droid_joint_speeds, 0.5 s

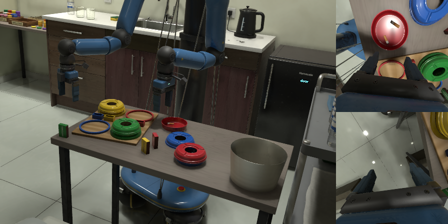R joints 0 17 79 0 -96 0, 539 -214 67, 0 0 -100, 0 100 0, 94. L joints -5 -14 118 1 -104 -80, 344 189 90, 0 -1 -100, 100 7 0, 71. Torso joints 729. Base. Camera 1424 1099 653, -72 -58 -38, -65 76 7

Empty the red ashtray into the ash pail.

[0.00, 0.00, 0.00, 0.00, 0.00, 0.00, 0.00, 0.41, -0.12, -0.03, 0.00, 0.15, -0.41, 0.25, 0.000, 0.000, 0.000, 0.000]
